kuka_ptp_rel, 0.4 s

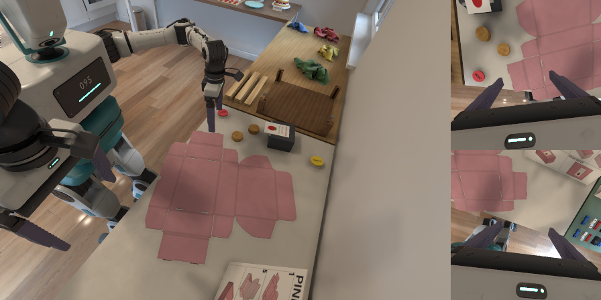R joints -13 134 33 97 -46 96 -152, 386 -331 348, 0 0 -100, 0 -100 0, 128. L joints 97 37 -83 92 94 -98 58, 506 175 181, 6 -2 -100, 5 -100 2, 128. Torso joints 363. Base. Camera 652 -439 740, -9 63 -77, 97 24 8

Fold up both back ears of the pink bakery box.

R: PTP_REL {A1 0.03, A2 0.06, A3 0.04, A4 -0.12, A5 0.06, A6 0.11, A7 -0.03}
L: PTP_REL {A1 -0.68, A2 0.70, A3 0.60, A4 -0.96, A5 1.60, A6 -2.63, A7 2.89}
SET_torso({t1 -0.8})
